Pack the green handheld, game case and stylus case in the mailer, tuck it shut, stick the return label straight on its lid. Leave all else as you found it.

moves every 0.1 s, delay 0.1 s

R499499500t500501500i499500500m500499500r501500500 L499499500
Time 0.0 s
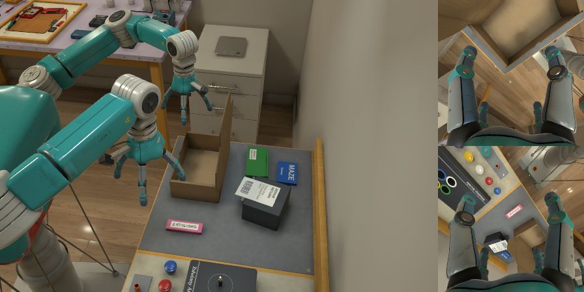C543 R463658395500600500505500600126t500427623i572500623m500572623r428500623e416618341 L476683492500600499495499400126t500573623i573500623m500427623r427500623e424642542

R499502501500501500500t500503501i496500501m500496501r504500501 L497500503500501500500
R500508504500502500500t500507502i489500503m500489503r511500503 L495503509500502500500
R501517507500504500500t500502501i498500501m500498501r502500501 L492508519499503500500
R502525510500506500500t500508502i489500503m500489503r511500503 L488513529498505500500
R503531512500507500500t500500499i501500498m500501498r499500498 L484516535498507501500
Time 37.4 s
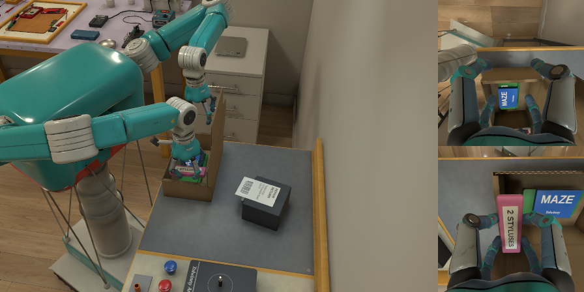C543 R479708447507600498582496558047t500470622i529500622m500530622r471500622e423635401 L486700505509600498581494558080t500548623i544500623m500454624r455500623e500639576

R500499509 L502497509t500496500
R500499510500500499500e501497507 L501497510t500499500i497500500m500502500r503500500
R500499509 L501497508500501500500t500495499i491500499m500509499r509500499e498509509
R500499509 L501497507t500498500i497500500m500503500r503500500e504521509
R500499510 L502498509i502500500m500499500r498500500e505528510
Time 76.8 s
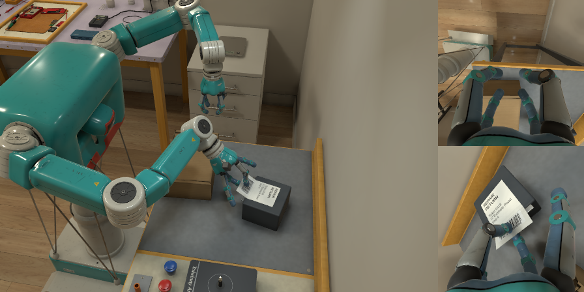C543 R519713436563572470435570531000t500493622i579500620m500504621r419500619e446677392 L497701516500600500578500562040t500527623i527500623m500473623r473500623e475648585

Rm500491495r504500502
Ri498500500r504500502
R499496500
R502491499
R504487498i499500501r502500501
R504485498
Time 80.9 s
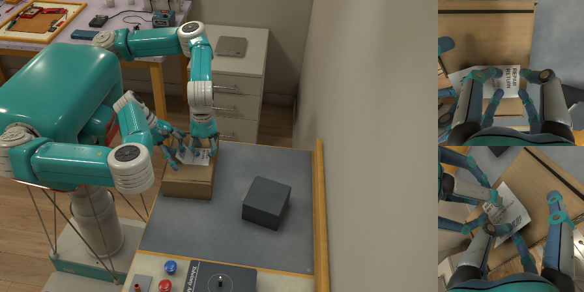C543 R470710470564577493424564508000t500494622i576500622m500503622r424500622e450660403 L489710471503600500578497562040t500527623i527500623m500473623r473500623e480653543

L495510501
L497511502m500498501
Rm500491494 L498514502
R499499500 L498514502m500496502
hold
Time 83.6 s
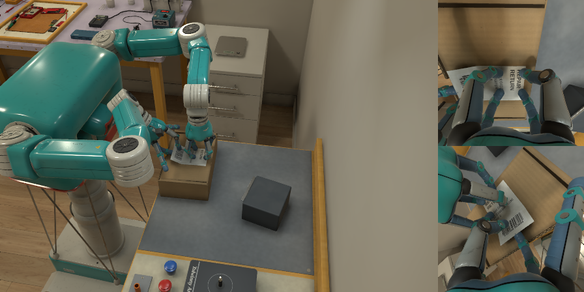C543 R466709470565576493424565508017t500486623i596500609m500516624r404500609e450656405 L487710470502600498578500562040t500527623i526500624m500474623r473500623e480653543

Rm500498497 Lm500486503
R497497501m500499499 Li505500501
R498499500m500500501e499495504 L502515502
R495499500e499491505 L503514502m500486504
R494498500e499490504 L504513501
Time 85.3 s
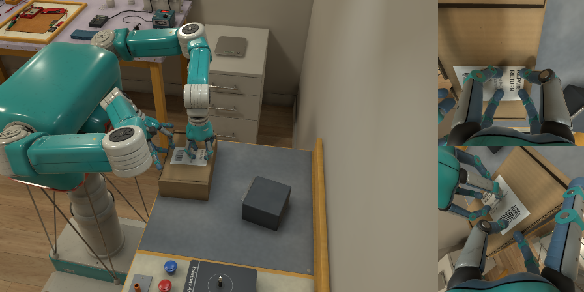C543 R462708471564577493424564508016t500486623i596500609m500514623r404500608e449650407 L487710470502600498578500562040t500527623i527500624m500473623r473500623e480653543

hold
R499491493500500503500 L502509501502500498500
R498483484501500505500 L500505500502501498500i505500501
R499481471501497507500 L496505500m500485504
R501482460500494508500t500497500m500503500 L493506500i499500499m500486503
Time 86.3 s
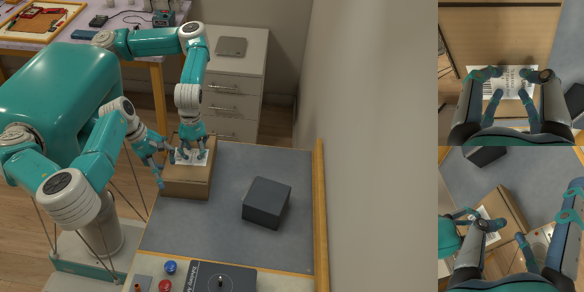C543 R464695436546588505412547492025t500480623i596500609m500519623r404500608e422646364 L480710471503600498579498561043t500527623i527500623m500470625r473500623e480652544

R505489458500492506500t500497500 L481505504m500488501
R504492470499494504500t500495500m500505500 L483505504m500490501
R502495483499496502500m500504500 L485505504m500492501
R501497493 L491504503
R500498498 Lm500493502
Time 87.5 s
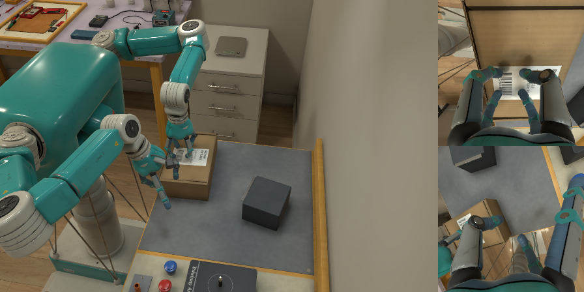C543 R466692422540591508410541483038t500475623i596500609m500525623r404500608e408647355 L473708473503600499579498561048t500527623i527500623m500466625r473500623e480650545

L505472530t500504500i504500500m500502498r496500500
L507476542t500504500i504500500m500502498r496500500
L508480548t500504500m500500499r496500500
L509483549t500504500i505500500m500497500r495500500
L509483548t500503500m500497500
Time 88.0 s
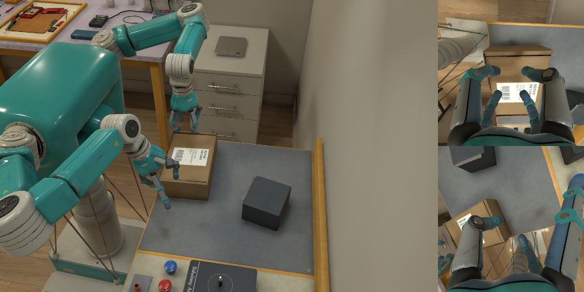C543 R466692422540591508410541483038t500475623i596500609m500525623r404500608e408646355 L477696495504600499579497561052t500533623i532500623m500467623r468500623e478644568

L508484545t500505500i505500500m500495500r495500500
L506486540501500501500t500503500
L504490528t500505500i505500500m500495500r495500500
L503494517t500504500r496500500
L501497508
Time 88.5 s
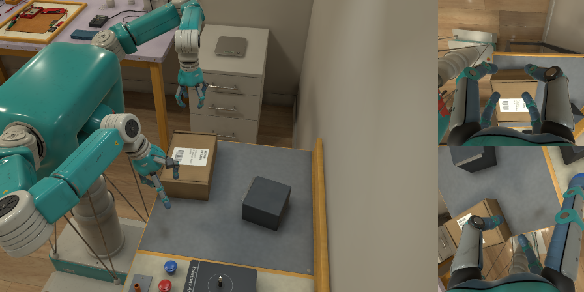C543 R466692422540591508410541483038t500475623i596500609m500525623r404500608e408646355 L480690514503600500580498561064t500539623i538500623m500462624r462500623e473642586

hold
hold
hold
hold
hold
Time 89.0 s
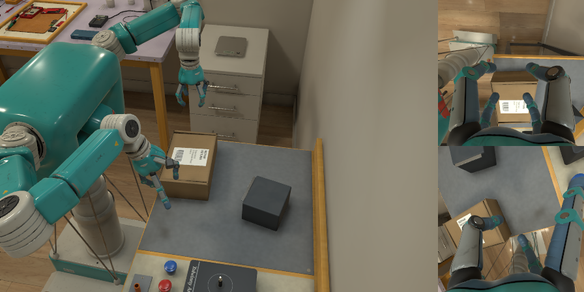C543 R466692422540591508410541483038t500475623i596500609m500525623r404500608e408646355 L480690514503600500580497561066t500540623i540500623m500461624r460500623e473642586

hold
hold
hold
hold
hold
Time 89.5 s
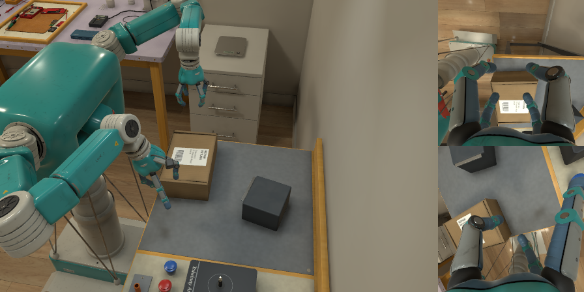C543 R466692422540591508410541483038t500475623i596500609m500525623r404500608e408646355 L480690514503600500579497561066t500540623i540500623m500461624r460500623e473642586

done
